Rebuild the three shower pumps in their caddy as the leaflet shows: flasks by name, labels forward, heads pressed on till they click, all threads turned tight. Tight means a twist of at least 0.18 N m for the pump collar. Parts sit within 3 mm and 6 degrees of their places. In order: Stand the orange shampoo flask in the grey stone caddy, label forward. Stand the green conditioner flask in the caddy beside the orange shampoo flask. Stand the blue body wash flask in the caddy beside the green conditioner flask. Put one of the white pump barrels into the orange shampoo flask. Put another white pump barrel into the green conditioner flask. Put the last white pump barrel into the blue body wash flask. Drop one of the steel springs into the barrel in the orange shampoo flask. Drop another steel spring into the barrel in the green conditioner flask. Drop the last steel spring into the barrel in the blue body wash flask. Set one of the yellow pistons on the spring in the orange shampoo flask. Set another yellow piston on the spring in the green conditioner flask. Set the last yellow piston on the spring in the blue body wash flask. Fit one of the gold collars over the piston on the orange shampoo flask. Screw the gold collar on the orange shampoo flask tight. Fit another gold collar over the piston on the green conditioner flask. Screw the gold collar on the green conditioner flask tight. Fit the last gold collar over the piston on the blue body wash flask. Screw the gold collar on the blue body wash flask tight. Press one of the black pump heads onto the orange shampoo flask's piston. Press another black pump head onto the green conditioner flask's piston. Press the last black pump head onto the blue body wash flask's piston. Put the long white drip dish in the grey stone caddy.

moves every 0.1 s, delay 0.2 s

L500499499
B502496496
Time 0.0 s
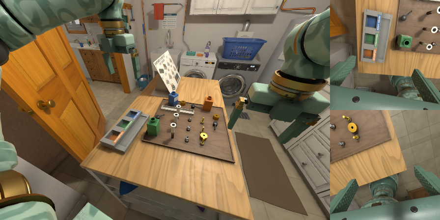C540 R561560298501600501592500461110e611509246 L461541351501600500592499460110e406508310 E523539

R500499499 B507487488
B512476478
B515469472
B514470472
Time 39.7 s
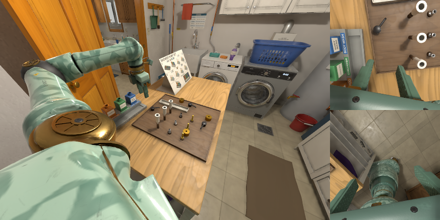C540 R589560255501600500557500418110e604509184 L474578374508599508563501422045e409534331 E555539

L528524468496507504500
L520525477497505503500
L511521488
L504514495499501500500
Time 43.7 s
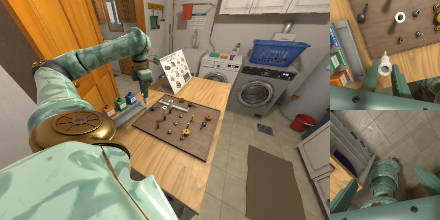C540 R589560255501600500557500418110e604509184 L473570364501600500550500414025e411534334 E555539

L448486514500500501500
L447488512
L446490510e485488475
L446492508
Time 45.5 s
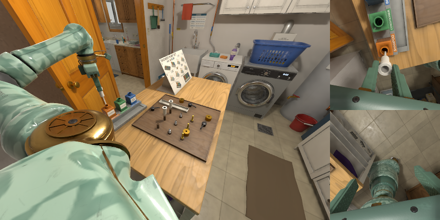C540 R589560255501600500557500418110e604509184 L418569374500600499550500414025e393532309 E555539

L499515500
L499523499
L500527499e497520497
L500527500
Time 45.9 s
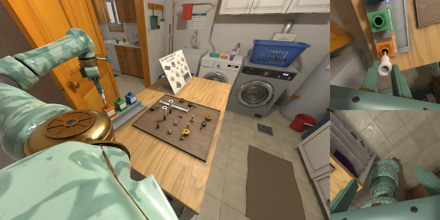C540 R589560255501600500557500418110e604509184 L417573375500600499550500414025e393534309 E555539

L500521500
L500516499
L500515499
L500517500
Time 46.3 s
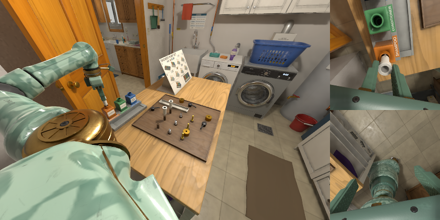C540 R589560255501600500557500418110e604509184 L417583375500600499550500414025e392540308 E555539

L500519500
L500519499e500513499
L500512499
hold
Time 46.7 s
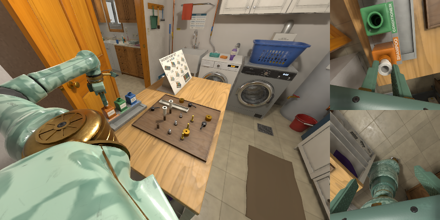C540 R589560255501600500557500418110e604509184 L417591375499600500550500414025e392544307 E555539

hold
hold
L500499499500500499514
hold
hold
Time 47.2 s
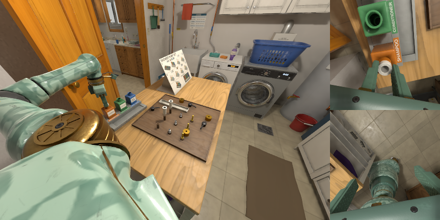C540 R589560255501600500557500418110e604509184 L417593375500600500550500414025e392546307 E555539

L499500500
L499493500
L500480500
L506469500
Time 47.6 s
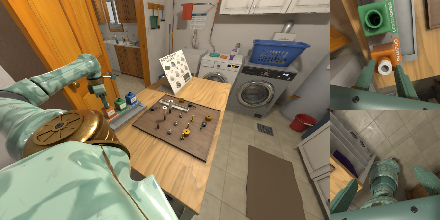C540 R589560255501600500557500418110e604509184 L417593374500600500550499414039e392546307 E555539

L515465499e503481506
L528469499e506483511
L541476499e509484516
L551484499500500500506e512486521
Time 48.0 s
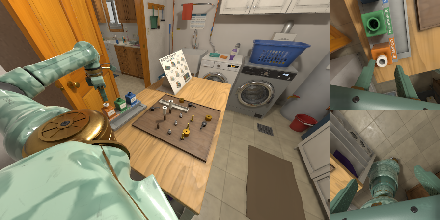C540 R589560255501600500557500418110e604509184 L421580374500600500551500414039e392540308 E555539

L556491499e515490525
L558496498e517494527
L557500498e520498529
L557502498501500500500e523500530
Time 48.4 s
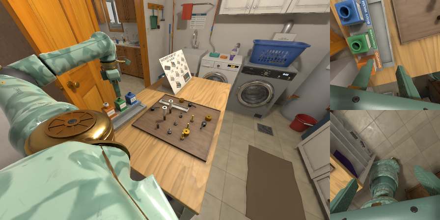C540 R589560255501600500557500418110e604509184 L442574374500600500551500414045e397534317 E555539

L557504498e527503532
L557506498e530509533
L556508499
L555511499
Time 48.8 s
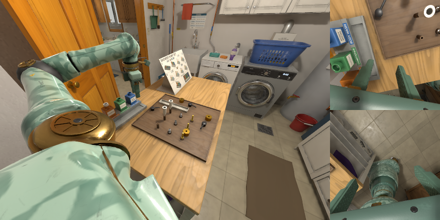C540 R589560255501600500557500418110e604509184 L466576373499600500551500414045e406534329 E555539

L555515498
L551520498
L544525498
L531526499
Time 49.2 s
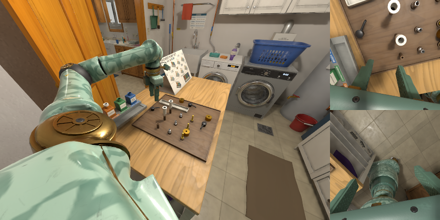C540 R589560255501600500557500418110e604509184 L489581372499600500551500414045e422539342 E555539

L516521499
L505514500
L500506500
hold
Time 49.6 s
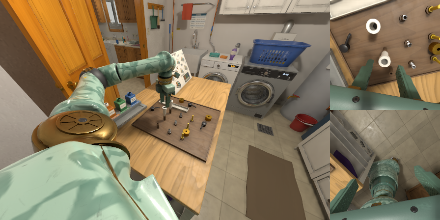C540 R589560255501600500557500418110e604509184 L500591371499600500551500414045e432545348 E555539

hold
L498504500
L498510500
L498514500
L499514500
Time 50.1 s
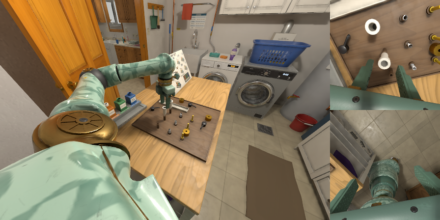C540 R589560255501600500557500418110e604509184 L500593372500600500551500414045e432545348 E555539

L500510500
hold
hold
L499499500500501500479
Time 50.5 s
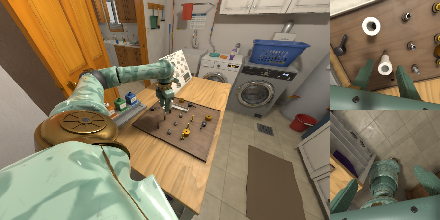C540 R589560255501600500557500418110e604509184 L500598372500600500551500414045e431546348 E555539

hold
hold
hold
hold
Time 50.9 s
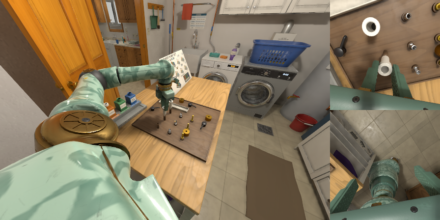C540 R589560255501600500557500418110e604509184 L500598372500600500550500413025e431546348 E555539

hold
L500487499500500500497
L500473499
L499462500
L495458501500499500500
L485458504
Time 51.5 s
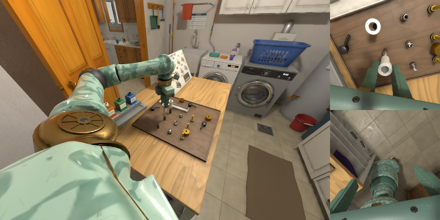C540 R589560255501600500557500418110e604509184 L500591372500600500550500413025e431545348 E555539

L473462507
L462469510
L455474512
L451479513
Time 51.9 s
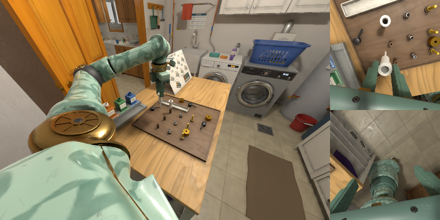C540 R589560255501600500557500418110e604509184 L492575374500600500550500414025e429542347 E555539

L450481514
L450484514
L449486514
L448488514
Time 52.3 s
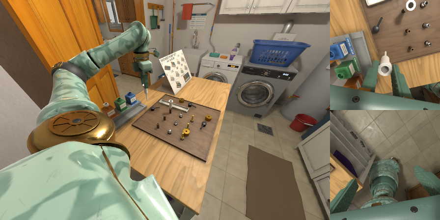C540 R589560255501600500557500418110e604509184 L472566380501600500550500414025e418538340 E555539

L448490514e482486482
L448492514e484482482
L449495514500500501500e487484483
L452502513e490492487
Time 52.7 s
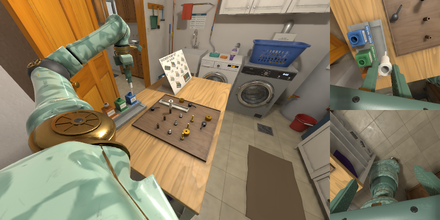C540 R589560255501600500557500418110e604509184 L451562386501600500550500414025e410534333 E555539

L457509512e492501491
L469514508e494507495
L482516504
L493514501
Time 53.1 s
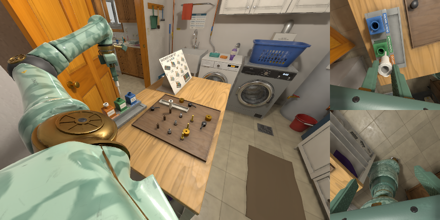C540 R589560255501600500557500418110e604509184 L432563391501600500550500414025e406530327 E555539

L498509500
hold
hold
hold
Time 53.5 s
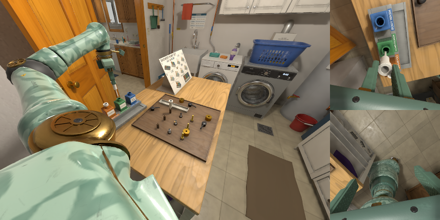C540 R589560255501600500557500418110e604509184 L429568392500600500550500414025e404532326 E555539

L501503499
L502508499
L502516499
L501523499
L500527499
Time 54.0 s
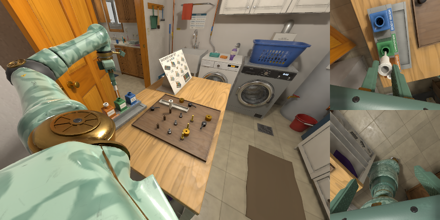C540 R589560255501600500557500418110e604509184 L429570392500600500550500414025e404533326 E555539

L500526499
L500521499e498508499
L500516500
L500515500
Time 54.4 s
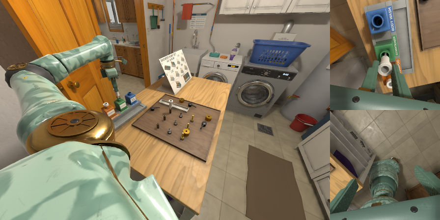C540 R589560255501600500557500418110e604509184 L430580392500600500550500414025e403535325 E555539

L499518499
L500519499
L500518500
L500511500
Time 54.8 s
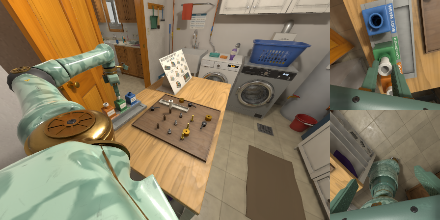C540 R589560255501600500557500418110e604509184 L430588392500600500551500414025e402537324 E555539

hold
hold
hold
L499500499500500500514
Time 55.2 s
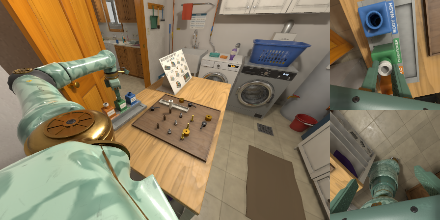C540 R589560255501600500557500418110e604509184 L430593392500600500551500414025e402538324 E555539

hold
hold
L500499500
L500492500
L500480500
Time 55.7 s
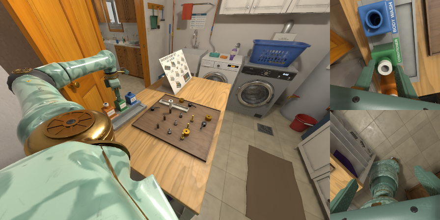C540 R589560255501600500557500418110e604509184 L430593392500600500550500414039e402538324 E555539

L505470500e503497504
L513465499
L526468499
L539475498
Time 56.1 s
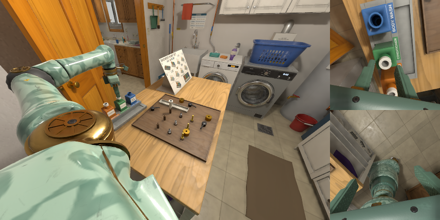C540 R589560255501600500557500418110e604509184 L430586392500600500551500414039e402537325 E555539

L549483498500500500506
L554490498
L556496498
L556500497
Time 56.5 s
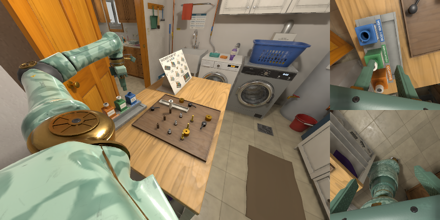C540 R589560255501600500557500418110e604509184 L445575391500600500550500414045e407534330 E555539

L556503497
L556505497
L555506497
L555508498
